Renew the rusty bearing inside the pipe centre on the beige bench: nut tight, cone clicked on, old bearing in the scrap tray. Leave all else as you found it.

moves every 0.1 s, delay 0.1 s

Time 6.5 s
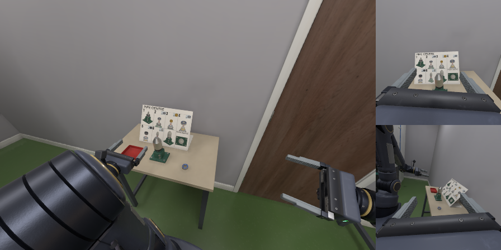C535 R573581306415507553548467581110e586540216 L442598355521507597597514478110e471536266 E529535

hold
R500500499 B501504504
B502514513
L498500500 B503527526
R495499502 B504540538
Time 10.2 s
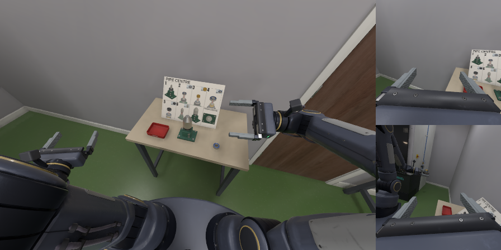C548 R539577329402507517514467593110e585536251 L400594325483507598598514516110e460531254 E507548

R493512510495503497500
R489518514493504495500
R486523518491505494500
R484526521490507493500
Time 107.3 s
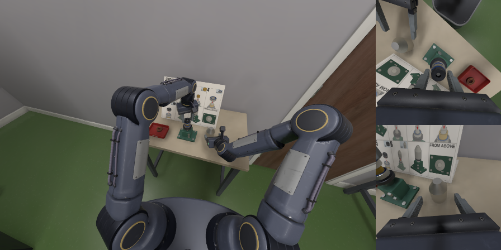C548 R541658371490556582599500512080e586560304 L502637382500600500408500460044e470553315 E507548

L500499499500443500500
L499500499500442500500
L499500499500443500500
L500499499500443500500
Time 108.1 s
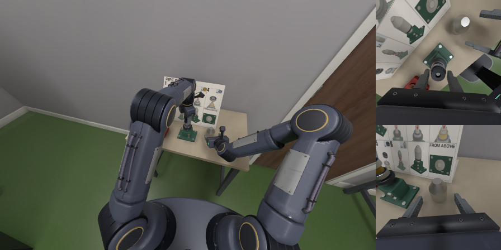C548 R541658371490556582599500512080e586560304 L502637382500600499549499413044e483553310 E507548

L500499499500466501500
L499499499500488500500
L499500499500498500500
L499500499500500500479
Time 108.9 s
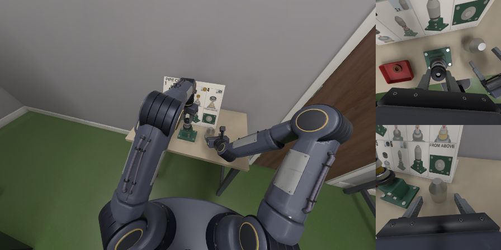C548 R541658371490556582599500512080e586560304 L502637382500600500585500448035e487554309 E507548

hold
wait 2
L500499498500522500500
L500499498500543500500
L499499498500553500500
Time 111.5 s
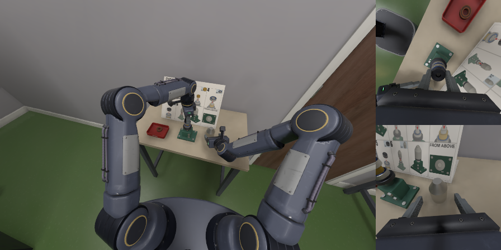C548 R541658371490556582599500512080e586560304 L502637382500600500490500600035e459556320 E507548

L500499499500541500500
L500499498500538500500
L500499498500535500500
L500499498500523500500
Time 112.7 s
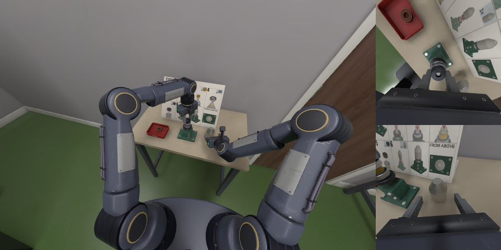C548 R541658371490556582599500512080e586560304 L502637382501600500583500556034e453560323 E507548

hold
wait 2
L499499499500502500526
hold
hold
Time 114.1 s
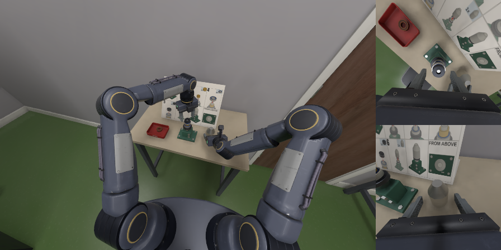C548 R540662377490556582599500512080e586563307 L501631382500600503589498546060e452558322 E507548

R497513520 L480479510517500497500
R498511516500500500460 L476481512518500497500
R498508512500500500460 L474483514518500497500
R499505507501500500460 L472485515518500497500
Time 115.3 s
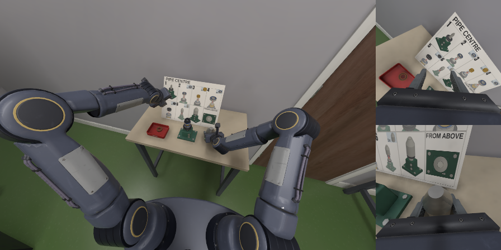C548 R539669386490556583599500512055e585572315 L469612400514568573585455526060e430542293 E507548

L483492507511500498500
L490495504507500498500
hold
hold
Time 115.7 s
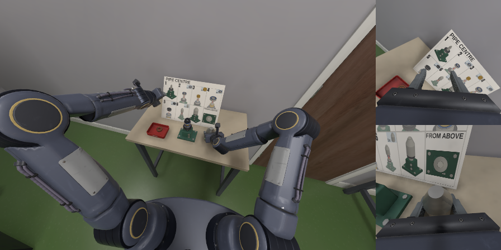C548 R539669386490556583599500512055e585572315 L463610403515556581584449519060e431540290 E507548

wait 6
L501499499
hold
hold
hold
R499487499500499500500
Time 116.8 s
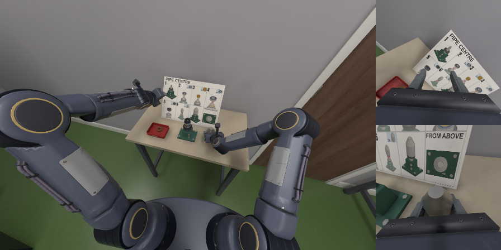C548 R539669386490556583599500512055e585572315 L463610404515556582584449520060e431540290 E507548

R497474500500498500500
R492457500501496500500
R487449498500495500500e489463473
R480446499500494500500e483462471 L500499498
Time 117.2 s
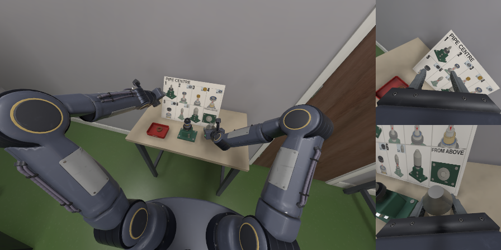C548 R537657386487556582599500516055e584565309 L463610403515556582584449520060e431540290 E507548

R476449500500494500500e480468473
R472452500500494500500e478473476
R467453500501494500500e475475478
R462457500501493500500e469479481
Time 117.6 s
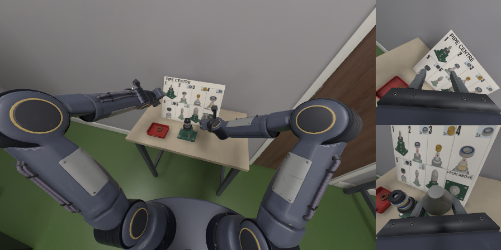C548 R524634387478556580597500526055e574548295 L463610403515556582584449520060e431540290 E507548

R459465500500494500500
R455475501500494500500
R456488500501494500500
R466502499501495500500
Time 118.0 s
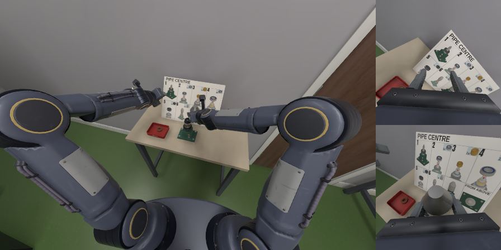C548 R508625387472556578594500534055e563543291 L463610403515556582584449520060e432540290 E507548

R479508499
R490506499500499500500
hold
hold
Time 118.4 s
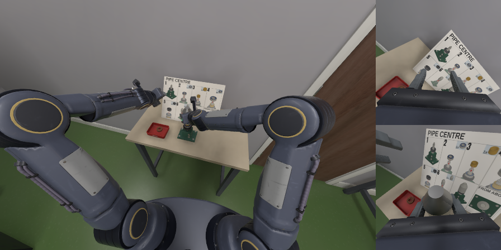C548 R500628387470556577593500537055e557545295 L463610403515556582584449520060e432540290 E507548

hold
hold
hold
R502498498
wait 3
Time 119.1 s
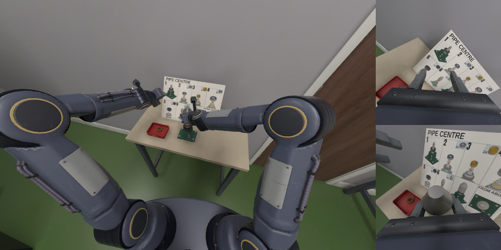C548 R500628387470556577593500537055e558545295 L463610403515556582584449520060e432540290 E507548

R501504498
R501510499
R501513499
R501510499
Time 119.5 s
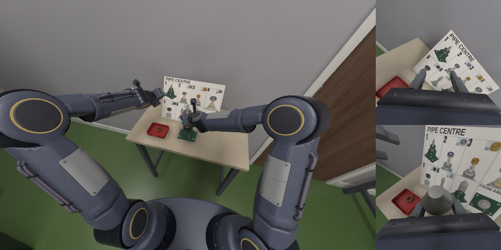C548 R500631387470556577593500537055e559547297 L463610403515556582584449520060e432540290 E507548

R501508498
R501505498
hold
R501499498
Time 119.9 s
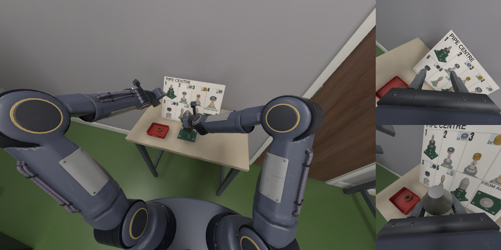C548 R500635387469556577593500537055e560550301 L463610403515556582584449520060e432540290 E507548

hold
hold
R501504498
R501510498
R501514498
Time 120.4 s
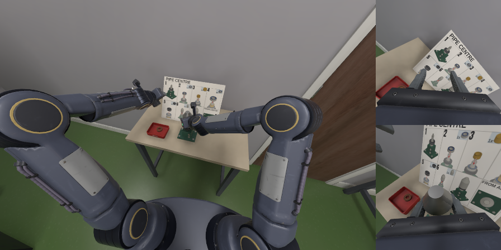C548 R500637387470556577593500537055e561550302 L463610403515556582584449520060e432540290 E507548

R501513498
R501512498
R501511498
R501509498
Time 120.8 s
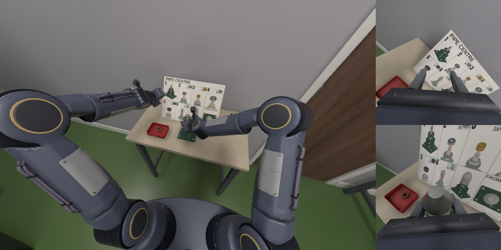C548 R500643387470556577593500537055e562555306 L463610403515556582584449520060e432540290 E507548

R501506498
R501509498
R501512498
hold
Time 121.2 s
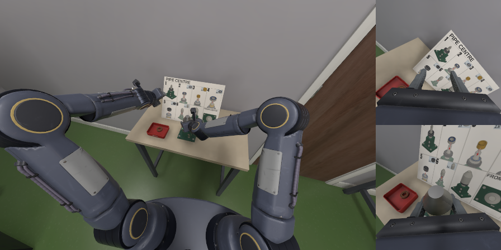C548 R500644388469555578593500537055e563557309 L463610404515556582584449519060e432540290 E507548

hold
hold
R501507498
R501503498
R501500498
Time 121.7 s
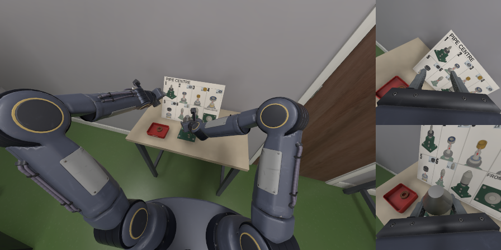C548 R500644388469555578593500537055e563557309 L463610404515556582584449520060e432540291 E507548

R501497498
R501496498499499500500
hold
hold
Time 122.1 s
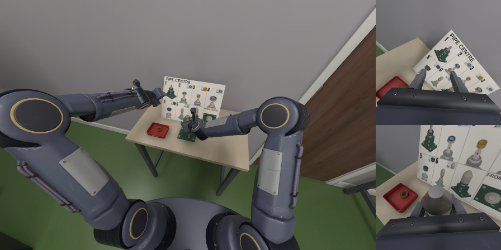C548 R500644387470555578593500536055e563556308 L463610403515556581584449520060e432540290 E507548

R501497498499499500530
hold
hold
hold
hold
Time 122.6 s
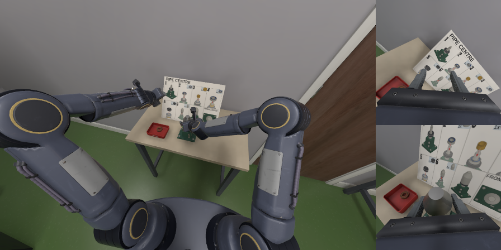C548 R500643388469555577593500537072e563556308 L463610403515556582584449520060e432540290 E507548

hold
R501500498500500500500
R504494490
R507486481
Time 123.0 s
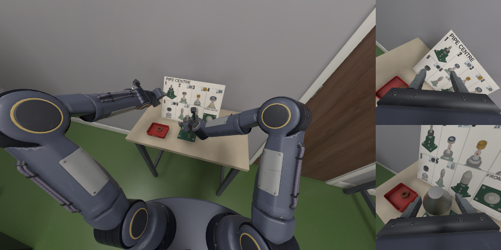C548 R501643387469556577593500537085e563556307 L463610403515556582584449520060e432540290 E507548

R511478474
R512473470
R513468467
R512467468
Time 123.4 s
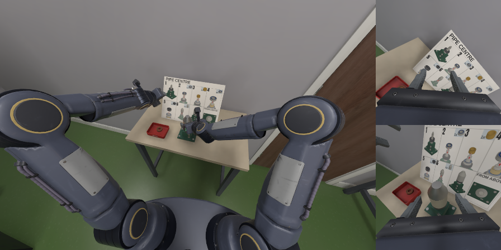C548 R505634376469556577593500537085e567548298 L463610403515556582584449520060e432540290 E507548

R510473474e505480461
R507481481e502487471
R504490490
hold
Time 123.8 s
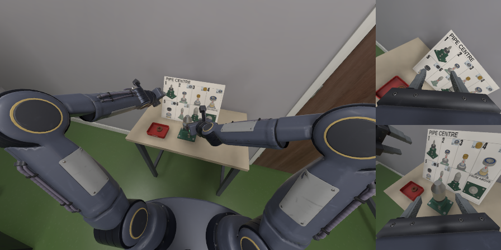C548 R509623367469556577593500537085e570539282 L463610404515556582584449520060e431540290 E507548

hold
hold
hold
hold
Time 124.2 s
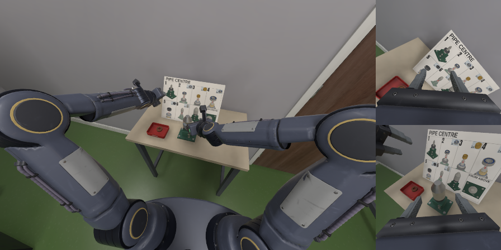C548 R509623366469556577593500537085e570539281 L463610404515556582584449520060e431540290 E507548

hold
hold
hold
hold
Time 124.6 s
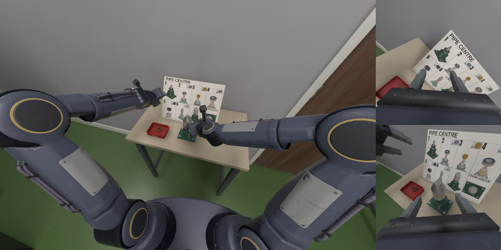C548 R509623366469556577593500537085e570539281 L463610404515556582584449520060e431540290 E507548

done
